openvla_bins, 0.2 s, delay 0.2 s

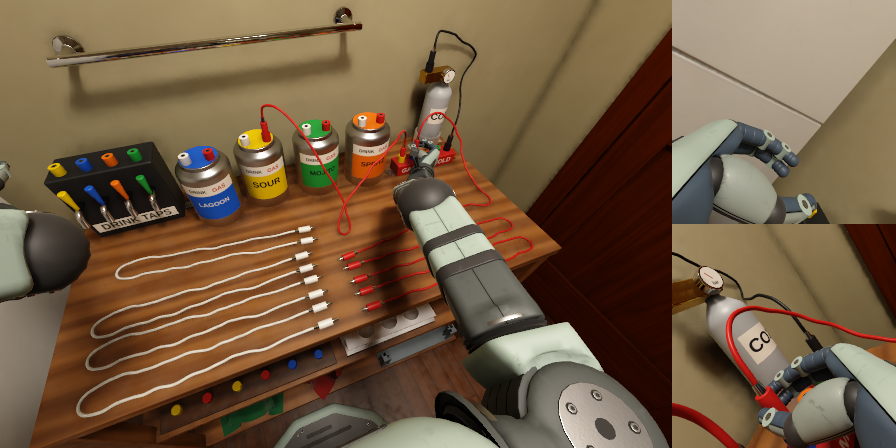R 245 -241 842, -34 -68 65, 94 -27 21, 10, tips 13 29 104, 20 52 105, 5 51 105, -8 37 47. L -450 -66 353, -29 -68 67, 95 -26 15, 27, tips 13 -20 104, 20 -59 105, 5 -59 105, -8 -34 56. Base. Head -20 50. Camera 582, 0 -64 -77

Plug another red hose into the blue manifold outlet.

128 130 130 128 128 128 0 128 128 128 128 128 128 128 128 128 128 128 128 128 128 128 128 128 128 84 128 128 128 128 128 128 128 128 128 128 128 128 128 128 128 128 128
